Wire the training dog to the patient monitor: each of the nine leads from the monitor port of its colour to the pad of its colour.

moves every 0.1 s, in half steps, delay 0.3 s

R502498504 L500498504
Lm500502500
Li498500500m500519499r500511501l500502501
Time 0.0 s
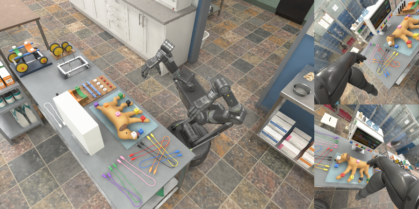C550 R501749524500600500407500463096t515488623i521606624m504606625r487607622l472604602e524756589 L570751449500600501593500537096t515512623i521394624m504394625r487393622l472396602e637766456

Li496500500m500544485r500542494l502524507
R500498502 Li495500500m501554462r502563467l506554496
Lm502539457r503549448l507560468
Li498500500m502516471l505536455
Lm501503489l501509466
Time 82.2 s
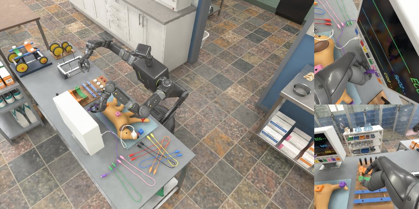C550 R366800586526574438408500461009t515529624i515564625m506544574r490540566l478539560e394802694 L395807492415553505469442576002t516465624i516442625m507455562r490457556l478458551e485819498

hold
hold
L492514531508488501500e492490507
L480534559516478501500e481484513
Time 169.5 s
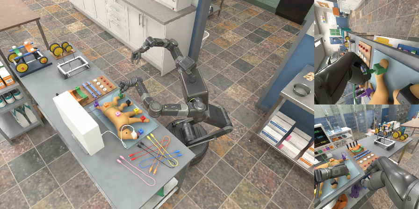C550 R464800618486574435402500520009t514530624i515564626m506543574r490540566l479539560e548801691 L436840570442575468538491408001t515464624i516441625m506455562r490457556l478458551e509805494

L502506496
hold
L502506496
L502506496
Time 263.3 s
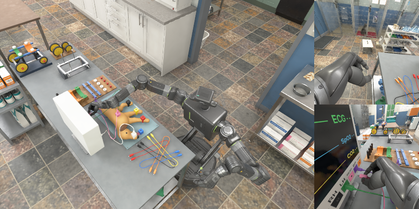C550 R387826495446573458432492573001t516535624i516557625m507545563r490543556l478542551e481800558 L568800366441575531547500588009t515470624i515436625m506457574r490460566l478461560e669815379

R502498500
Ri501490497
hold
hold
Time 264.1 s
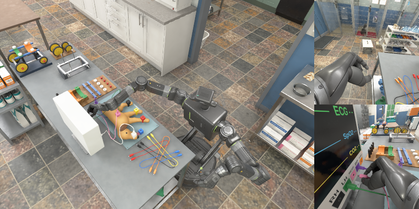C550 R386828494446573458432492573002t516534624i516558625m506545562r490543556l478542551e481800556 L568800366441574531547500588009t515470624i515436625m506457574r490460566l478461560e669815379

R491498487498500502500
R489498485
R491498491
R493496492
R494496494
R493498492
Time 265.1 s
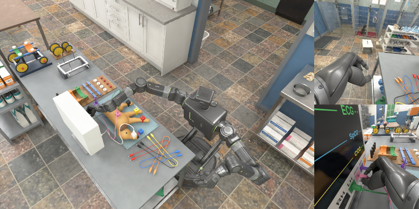C550 R383828490445572458433492573002t516535624i516558625m506545562r490543556l478542551e480800551 L568800366441574531547500588009t515470624i515436625m506457574r490460566l478461560e669815379

Rt504519493i504480492
Rt504521492i504478490
R500500494t504524490i502474487
R499500488t506523490i499473486
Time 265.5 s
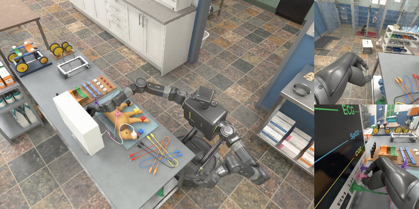C550 R382828490445572458433492574001t515535623i516557625m506545562r490543556l478542551e479800550 L568800366441574531547500588009t515470624i515436625m506457574r490460566l478461560e669815379

R497500486t508524490i502474487
R497502484
R495504484
R495506484t509525489i505475488
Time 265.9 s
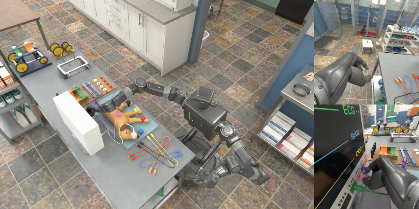C550 R382828490445572458433491574000t513536623i518557625m506545562r490543556l478542551e479800549 L568800366441574531547500588009t515470624i515436625m506457574r490460566l478461560e669815379

R495506482
R495506480
hold
R493508482t505524490i505474487
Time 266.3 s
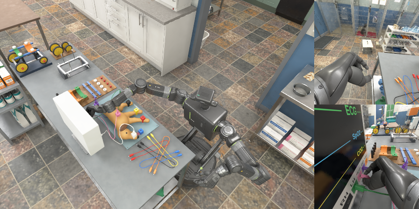C550 R382828489445572458433491574000t513536623i516557625m506545562r490543556l478542551e479800547 L568800366441574531547501588009t515470624i515436625m506457574r490460566l478461560e669815379

R491508485
R491506487
R493504484
R497500482
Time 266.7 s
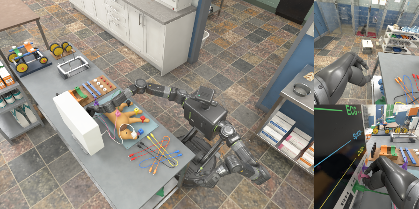C550 R382828489444572459434491574000t513537623i516558625m507545562r490543556l478542551e479800547 L568800367441574531547501588009t515470624i515436625m506457574r490460566l478461560e669815379

hold
R499504484
hold
R497506484
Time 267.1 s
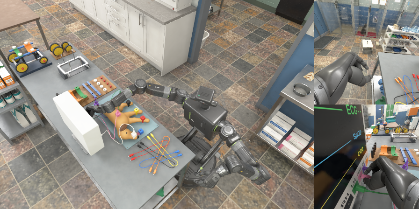C550 R381828489445572459434491574000t510537623i516558625m507545562r490543556l478542551e479800546 L568800367441574531547501588009t515470624i515436625m506457574r490460566l478461560e669815379

hold
hold
R499504484
R501506484
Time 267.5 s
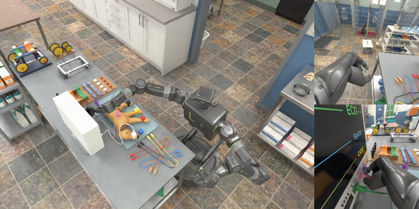C550 R381828489444572459433491574000t510537623i516558625m507545562r490543556l478542551e479800546 L568800367441574531547501588009t515470624i515436625m506457574r490460566l478461560e669815379

R499506482
R497504480
R497502478
R495502478
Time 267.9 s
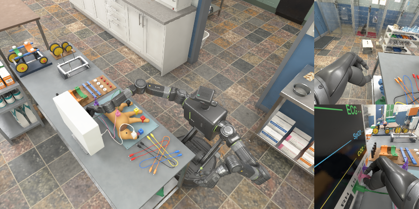C550 R381828489444572459434491574000t511537623i516558625m507545562r490543556l478542551e479800547 L568800367441574531547501588009t515470624i515436625m506457574r490460566l478461560e669815379

R495502478t509523491
R495502478t508523491
R493504478
R493508480
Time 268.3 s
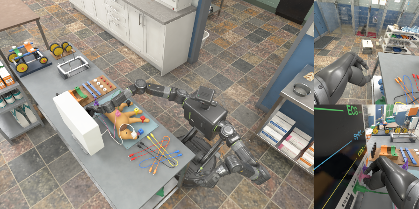C550 R381828488444572459434491574000t510537622i516558625m507545562r490543556l478542551e479800546 L568800367441574531547501588009t515470624i515436625m506457574r490460566l478461560e669815379

R495510480
R495512480
R497512478
R499508478
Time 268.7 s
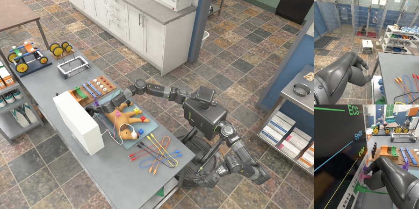C550 R381828488444572459434491574000t509537622i516558625m507545562r490543556l478542551e479800545 L568800367441574531547501588009t515470624i515436625m506457574r490460566l478461560e669815379

R497506478
hold
R497504480
hold
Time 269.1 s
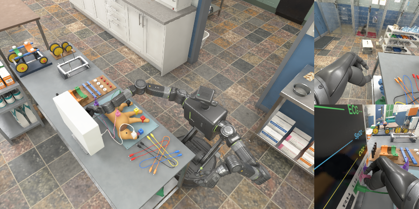C550 R381828488444572459434491574000t509538622i516558625m507545562r490543556l478542551e479801545 L568800367441574531547501588009t515470624i515436625m506457574r490460566l478461560e669815379

hold
R499504480
hold
R499504478
hold
R496502476
hold
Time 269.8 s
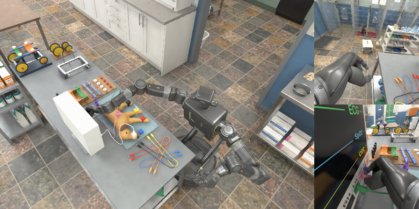C550 R380828488444572459434491574000t508538622i516558625m507545562r490543556l478542551e479800545 L568800367441574531547501588009t515470624i515436625m506457574r490460566l478461560e669815379

R496500476
hold
R495502478
R495506478
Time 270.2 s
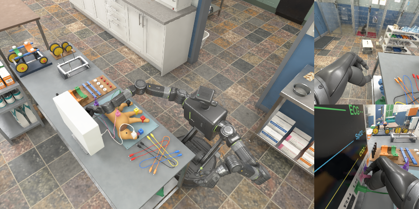C550 R380828488444572459434491575000t508538622i516558625m507545562r490543556l478542551e479800544 L568800367441574531547501588009t515470624i515436625m506457574r490460566l478461560e669815379

R495510478
R497512478
R499510478
R498508476
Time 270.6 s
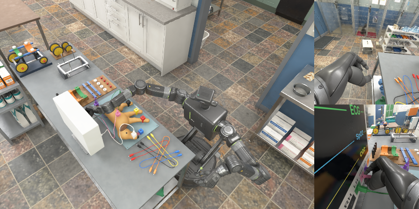C550 R380828487444572459434491574000t507538622i516558625m507545562r490543556l478542551e479800544 L568800367441574531547501588009t515470624i515436625m506457574r490460566l478461560e669815379

R499506478
R497504478
hold
hold
hold
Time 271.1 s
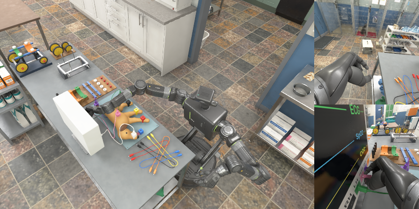C550 R380828487444572459434491575000t507538622i516558625m507545562r490543556l478542551e479801544 L568800367441574531547501588009t515470624i515436625m506457574r490460566l478461560e669815379

R501502490500498500500t508517494i503479492
R504498502500500502500t503506499i501493498
R504498502t500499500i501500500
R504498502i501501500
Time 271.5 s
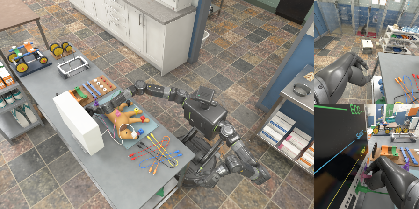C550 R380828487444572459434491575000t507538622i516558625m507545562r490543556l478542551e479800544 L568800367441574531547501588009t515470624i515436625m506457574r490460566l478461560e669815379

R506500504500498498500t500499500i500501500
R511500509500496498500t500498500i500501500e501494512
R513502515t500497500i500502499
R513502515
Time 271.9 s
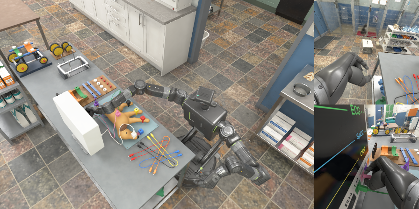C550 R380828487444572459434491574002t507536622i516561626m506545562r490543556l478542551e479800545 L568800366441574531547500588009t515470624i515436625m506457574r490460566l478461560e669815379

R509502511500498500500t501498500m500500501
Rt504497501i499500500m500499505r500500503l500499501
Rt506497501i499500500m500498507r500499504l501498505
Rt505497501m500499505r500498507l500499504
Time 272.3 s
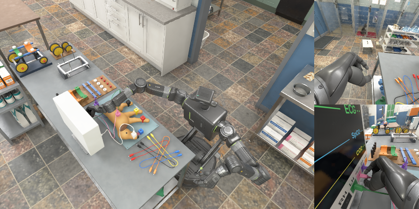C550 R382829490445572458433491573006t507533623i516563625m506545562r490543556l478542551e479800549 L568800366441574531547501588009t515470624i515436625m506457574r490460566l478461560e669815379

Rt504498501i500501501r500499504l500499503
Rm500500502r500500503l501498503
Rm500500502r500500502l501499503
R500498500t501505500i500495500m500501505r500499503l501500503
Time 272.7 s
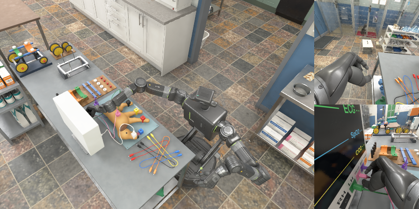C550 R382829490445572458432491573008t513530624i516564625m507543569r490541562l478540555e479800550 L568800366441574531547500588009t515470624i515436625m506457574r490460566l478461560e669815379

R498498502500502498500i500494499
R498498502i500493499
Ri501495500
Rt500499500i500498500
Rt501505498i501496498m500500499
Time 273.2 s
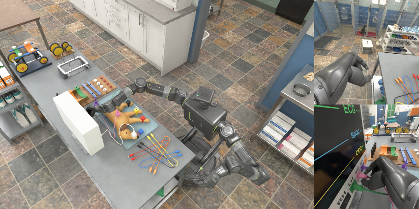C550 R382829490445573458432491573005t515533624i516561626m507544574r490541565l479539559e479800550 L568800366441574531547500588009t515470624i515436625m506457574r490460566l478461560e669815379

R500500500t501511497i501492497m500500497r500500497l500500498
Rt501516495i502488495
Rm500500497r500500497l501500497
Rm500500497r500500497
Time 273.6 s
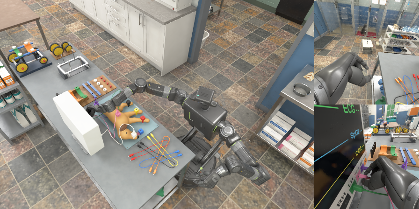C550 R382829490446573458433492574003t515533624i516558625m507544574r490540566l479539559e479800549 L568800366441574531547500588009t515470624i515436625m506457574r490460566l478461560e669815379

Rt502513496m500500497l501501498
Rt503516495i503485495m500500497r500500497l500500498
R500498498t503525490i504477490m500500497l500500498
R498500494t504526489i505476488m500500497r500501497l500500498
R497500490t504527489i504475488m500500497l500501498
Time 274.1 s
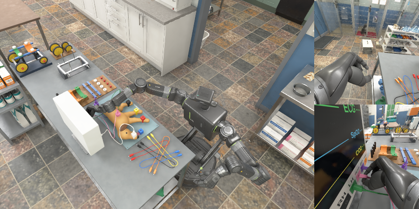C550 R382829490446573458433492574002t515534624i516557625m507544569r490540561l479539555e479800549 L568800366441574531547500588009t515470624i515436625m506457574r490460566l478461560e669815379

R497502486m500500497r500501498
R497502486i505475488l500501499
R495502484m500501498r499501498l500501499
R497502482
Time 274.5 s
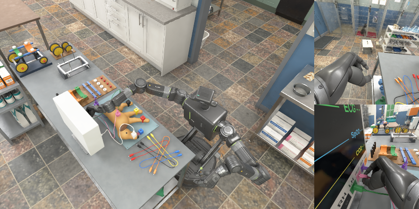C550 R382829490445573459433492574001t514535624i516557625m507544565r490541558l479540552e479800548 L568800366441574531547501588009t515470624i515436625m506457574r490460566l478461560e669815379

R497502482
R495502484
R495502486
R495502486t507526489r500501500l500501500
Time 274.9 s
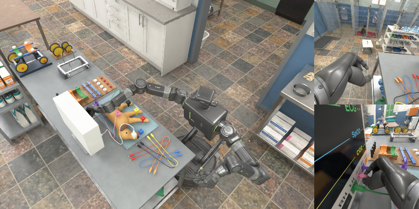C550 R381829489445573459434492574001t513536624i516557625m507545563r490542556l478541551e479800547 L568800367441574531547501588009t515470624i515436625m506457574r490460566l478461560e669815379

R493500486
R495498486
R495496484
R497500486t508525489
hold
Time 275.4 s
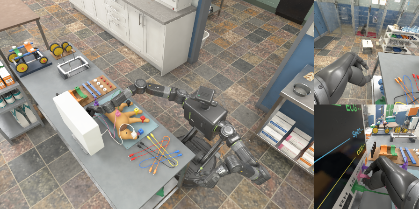C550 R381829489445573459434492574001t513536623i516557625m507545563r490543556l478542551e479800546 L568800367441574531547501588009t515470624i515436625m506457574r490460566l478461560e669815379

hold
R497502488
hold
hold
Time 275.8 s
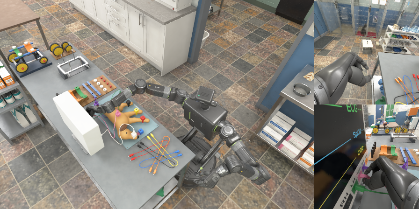C550 R381829489445573459433492574000t513536623i516557625m507545563r490543556l478542551e479800546 L568800366441574531547501588009t515470624i515436625m506457574r490460566l478461560e669815379

R498500494
R500498500t508525490
R502498502
R502498502
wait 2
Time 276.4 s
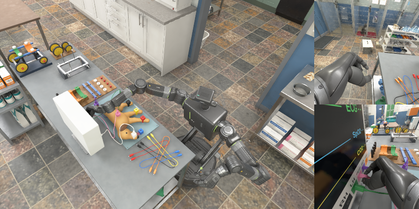C550 R381829489446573459433492574001t514535624i516557625m507545563r490543556l478542551e479800547 L568800366441574531547500588009t515470624i515436625m506457574r490460566l478461560e669815379

Rt503514496i502487495
R504492502t499500500i500499500
R521466517502496498500t500499500i500501500
R542434535502490496500t500499500i500501500
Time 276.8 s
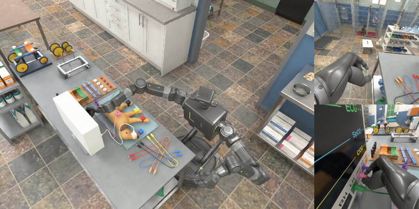C550 R381829489446573459433492574001t515535624i516557625m507545563r490543556l478542551e479800548 L568800366441574531547500588009t515470624i515436625m506457574r490460566l478461560e669815379

R561414544504478494500t501499499i500502499
R571420538505468490500t500496500i499505500m500498503r500499502l501498502
R578432521505464488500t500496500i499505500m500499503r500498506l500499503
R584444505505462488500m500499507r500499505l501498505
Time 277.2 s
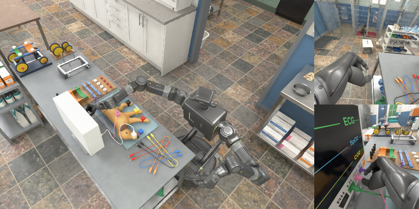C550 R386821493449574457429492570004t515533624i516558625m507545563r490543556l478542551e481798554 L568800366441574531547500588009t515470624i515436625m506457574r490460566l478461560e669815379

R592458490507462488500m499500505l500499504
R595468478507462488500r500500502l500500503
R598480468507462488500m500500502r500500502l500500502e511492519
R596490460505462488500m500500502r500500502e511492517
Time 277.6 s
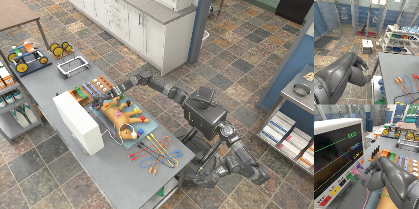C550 R403809497466579449414496551009t515530624i515564625m507544568r490541561l478540556e486797568 L568800366441574531547500588009t515470624i515436625m506457574r490460566l478461560e669815379

R595496456505462488500m500500502r500500502l501500501
R593500454507462486500m500500502l501500501
R593500452507462486500m500500502
R591500452507464488500m500500502r500499501l500499501
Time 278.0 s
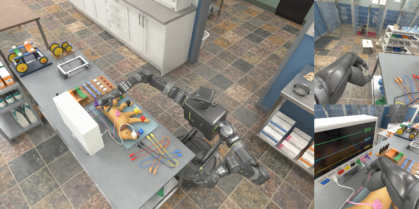C550 R423806490486584447404501527010t515529624i515564625m506543571r490541564l478540558e488796573 L568800366441574531547500588009t515470624i515436625m506457574r490460566l478461560e669815379

R593502450505462488500m500500502
R593500450505462488500
R593502452505462488500e495484480
R593500452507464488500e494480476
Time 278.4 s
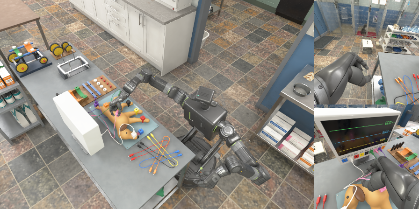C550 R442806480507587450400509502009t515529624i515564625m506543573r490541565l479539559e488795573 L568800366441574531547500588009t515470624i515436625m506457574r490460566l478461560e669815379

R593502452507462488500e494478472
R593500452505462488500
R593500450499462490500
R593502452493464492500
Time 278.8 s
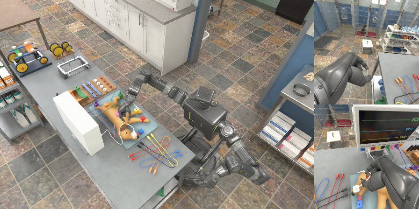C550 R461807470526587459404518477009t515529624i515564625m507543574r490540566l478539560e487792569 L568800366441574531547500588009t515470624i515436625m506457574r490460566l478461560e669815379

R595504454490462495500
R595502454488462495500
R595502454486462495500
R593502452486464495500e492496472
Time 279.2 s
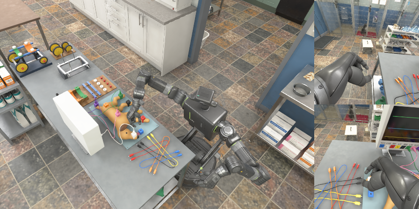C550 R480808461541585467415523453009t515529624i515564625m507543574r490540566l478539560e486790563 L568800366441574531547500588009t515470624i515436625m506457574r490460566l478461560e669815379

R593502452488464495500
R593502452488462495500
R595506454488462495500
R593512454486462493500
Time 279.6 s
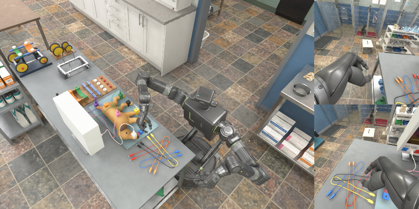C550 R497808452550581471428520433009t515529624i515564625m507543574r490540566l478539560e484790558 L568800366441574531547500588009t515470624i515436625m506457574r490460566l478461560e669815379

R591522454486464495500e489508447
R582530459488466495500e489512447
R553522477492478497500
R522510493
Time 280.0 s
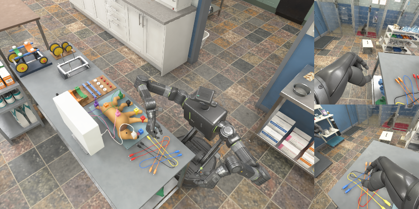C550 R519810441561577480452515414009t515529624i515564625m507543574r490540566l478539560e481790548 L568800366441574531547500588009t515470624i515436625m506457574r490460566l478461560e669815379

R502498502
hold
hold
hold
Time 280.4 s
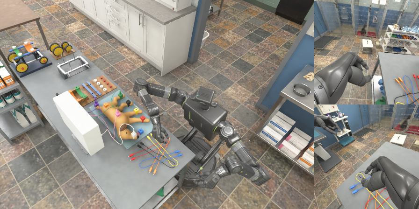C550 R528814437565575485464512408009t515529624i515564625m507543574r490540566l478539560e480792541 L568800366441574531547500588009t515470624i515436625m506457574r490460566l478461560e669815379

hold
R498500504
hold
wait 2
B500499501
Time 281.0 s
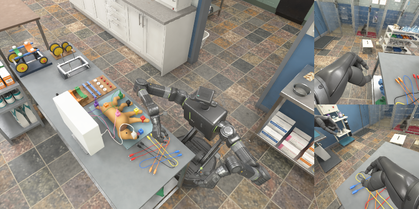C550 R528814437565575484464512408009t515529624i515564625m507543574r490540566l478539560e480792541 L568800366441574531547500588009t515470624i515436625m506457574r490460566l478461560e669815379

B499495510
B498487526
B497478543
B496471556
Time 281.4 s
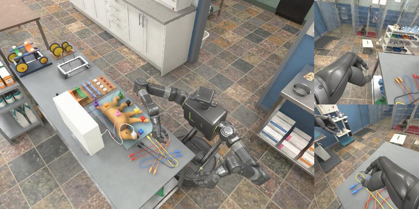C550 R528814437565575484464512408009t515529624i515564625m507543574r490540566l478539560e480792541 L568800366441574531547500588009t515470624i515436625m506457574r490460566l478461560e669815379

R496498506 B496467564
B496467564
B496470557
B497476547
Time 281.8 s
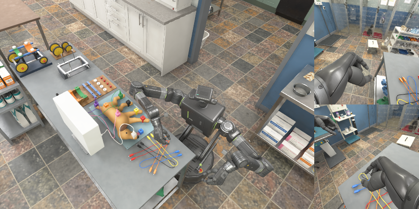C550 R532814435566575493477512404009t515529624i515564625m507543574r490540566l478539560e472792533 L582800370437574523534500594009t515470624i515436625m506457574r490460566l478461560e678815393

B498484532
B499494513
hold
hold
